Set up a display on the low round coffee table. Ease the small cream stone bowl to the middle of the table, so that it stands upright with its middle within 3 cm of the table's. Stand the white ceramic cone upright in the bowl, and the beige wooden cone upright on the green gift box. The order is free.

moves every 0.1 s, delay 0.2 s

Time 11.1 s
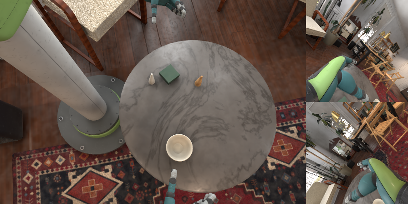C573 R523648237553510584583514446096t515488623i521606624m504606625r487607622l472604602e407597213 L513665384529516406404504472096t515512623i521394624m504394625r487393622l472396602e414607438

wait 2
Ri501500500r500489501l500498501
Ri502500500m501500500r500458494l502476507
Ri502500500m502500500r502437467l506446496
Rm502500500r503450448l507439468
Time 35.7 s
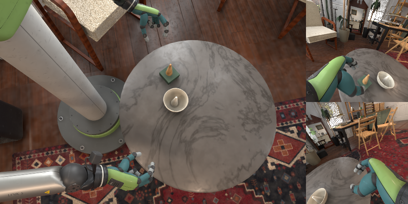C573 R490677254553565555572500431038t515520624i524573625m506573625r490540566l479539560e372608238 L502684376524568431405500468060t515491624i524416626m506416625r490460566l478461560e403607433

hold
hold
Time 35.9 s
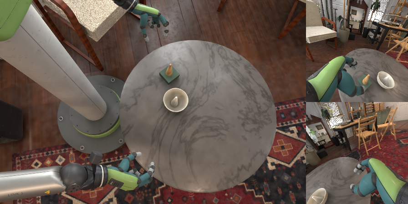C573 R490677254553565555572500431038t515520624i524573625m506573625r490540566l479539560e372608238 L502684376524568431405500468060t515491624i524416626m506416625r490460566l478461560e403607433

hold
hold
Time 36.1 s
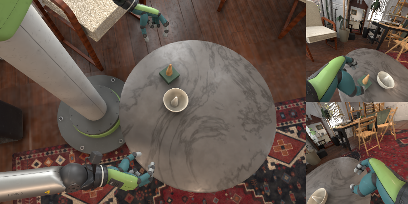C573 R490677254553565555572500431038t515520624i524573625m506573625r490540566l479539560e372608238 L502684376524568431405500468060t515491624i524416626m506416625r490460566l478461560e403607433

hold
hold
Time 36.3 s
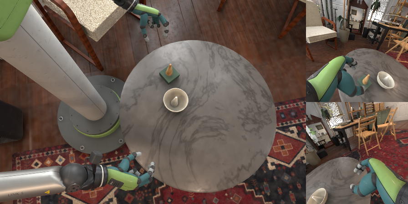C573 R490677254553565555572500431038t515520624i524573625m506573625r490540566l479539560e372608238 L502684376524568431405500468060t515491624i524416626m506416625r490460566l478461560e403607433

done
